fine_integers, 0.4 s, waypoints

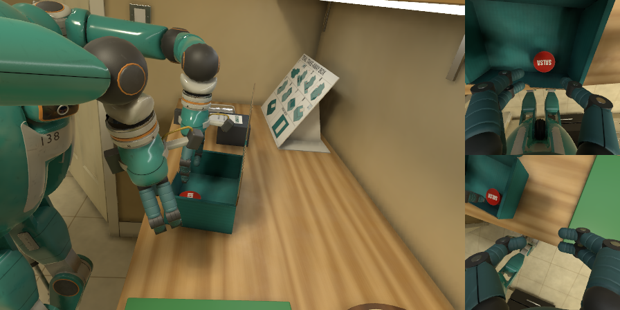R 428 -233 152, 18 25 -95, 42 -89 -16, 45, tips 0 -32 130, 12 30 131, -12 30 130. L 439 -18 104, -4 0 -100, -5 -100 0, 58, tips 0 38 146, 12 -37 147, -12 -37 147. Base. Camera 516 -632 466, 2 89 -46, 99 3 11
42829,-23275,15223,-28438,-6054,-3438,4496,0,-3182,12953,1152,3005,13087,-1151,3043,13038,43908,-1782,10411,-31392,850,702,5756,0,3790,14568,1151,-3682,14656,-1152,-3669,14673,0,0,0

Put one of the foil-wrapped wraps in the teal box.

42830,-23271,15194,-28437,-6052,-3439,4505,0,-3210,13032,1151,3079,13071,-1152,3043,13071,44194,13621,13655,-31377,154,463,5802,0,3768,14571,1151,-3634,14660,-1152,-3661,14678,3,3,1
